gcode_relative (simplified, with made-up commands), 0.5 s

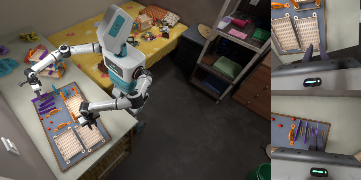R 673 -370 119, 20 -3 -98, -13 -99 0, 2. L 515 186 162, 0 0 -100, -99 13 0, 27. Base. Camera 650 701 1218, -44 -41 -80, -70 71 3

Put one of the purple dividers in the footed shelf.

T1 G91 G1 X-6.8 Y111.0 Z-0.9 A0.3 B0.9 C-0.5 S0.0
T2 G91 G1 X-20.5 Y-28.4 Z-82.2 A0.2 B0.1 C0.0 S27.4
